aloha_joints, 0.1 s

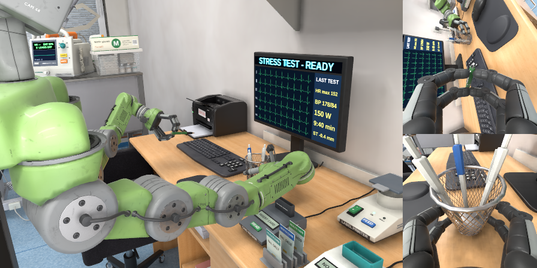R joints -16 67 -6 33 85 -88 38, 703 193 45, 8 88 -47, 100 -8 0, 72, tips 18 -45 147, 18 43 146, -18 41 147, -18 -43 147. L joints 59 28 66 17 127 -147 -8, 518 502 160, 62 -64 -46, -44 21 -88, 4, tips 18 12 131, 18 -8 130, -18 -6 130, -18 6 130. Torso joints 505. Camera 87 -686 544, 40 87 -30, 90 -43 -5
[1.026, 0.488, 1.159, 0.290, 2.220, -2.559, -0.144, 0.03, 0.018, 0.012, 0.131, 0.018, -0.008, 0.130, -0.018, -0.006, 0.130, -0.018, 0.006, 0.130, -0.271, 1.162, -0.111, 0.580, 1.492, -1.529, 0.669, 0.57, 0.018, -0.045, 0.147, 0.018, 0.043, 0.146, -0.018, 0.041, 0.147, -0.018, -0.043, 0.147, 0.505]

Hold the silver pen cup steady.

[0.972, 0.355, 1.353, 0.257, 2.211, -2.491, 0.117, 0.00, 0.018, -0.001, 0.122, 0.018, 0.007, 0.120, -0.018, 0.010, 0.119, -0.018, -0.010, 0.119, -0.272, 1.161, -0.110, 0.582, 1.490, -1.529, 0.670, 0.45, 0.018, -0.036, 0.146, 0.018, 0.029, 0.145, -0.018, 0.027, 0.145, -0.018, -0.029, 0.145, 0.505]
